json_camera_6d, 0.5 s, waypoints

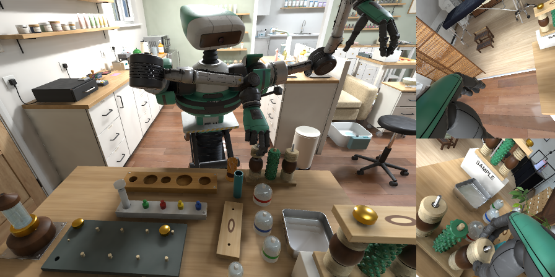R 170 32 691, 2 87 49, 15 49 -86, 36, tips 15 22 124, 24 72 126, 6 73 125, -10 43 56, -22 42 51. L 498 -282 645, 2 86 51, -45 -45 77, 96, tips 15 12 123, 21 -106 124, 4 -106 125, -13 -107 122, -28 -104 102. Base. Camera 530, -2 -86 -51
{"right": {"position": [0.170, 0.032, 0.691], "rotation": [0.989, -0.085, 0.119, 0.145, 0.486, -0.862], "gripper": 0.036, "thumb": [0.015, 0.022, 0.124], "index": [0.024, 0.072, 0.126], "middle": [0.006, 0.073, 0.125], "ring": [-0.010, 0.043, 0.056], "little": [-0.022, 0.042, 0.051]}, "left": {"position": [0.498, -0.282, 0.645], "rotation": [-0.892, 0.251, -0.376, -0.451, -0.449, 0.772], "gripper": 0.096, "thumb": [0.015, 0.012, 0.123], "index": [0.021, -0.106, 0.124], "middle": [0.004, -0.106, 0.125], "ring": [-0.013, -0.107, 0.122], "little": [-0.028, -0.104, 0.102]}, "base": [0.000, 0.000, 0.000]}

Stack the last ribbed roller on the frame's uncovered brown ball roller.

{"right": {"position": [0.170, 0.042, 0.697], "rotation": [0.989, -0.086, 0.119, 0.146, 0.486, -0.862], "gripper": 0.021, "thumb": [0.016, 0.047, 0.117], "index": [0.022, 0.058, 0.123], "middle": [0.006, 0.060, 0.121], "ring": [-0.010, 0.043, 0.056], "little": [-0.021, 0.041, 0.052]}, "left": {"position": [0.498, -0.282, 0.645], "rotation": [-0.892, 0.251, -0.376, -0.451, -0.448, 0.772], "gripper": 0.096, "thumb": [0.015, 0.012, 0.123], "index": [0.021, -0.106, 0.124], "middle": [0.004, -0.106, 0.125], "ring": [-0.013, -0.107, 0.122], "little": [-0.028, -0.104, 0.102]}, "base": [0.000, 0.000, 0.000]}
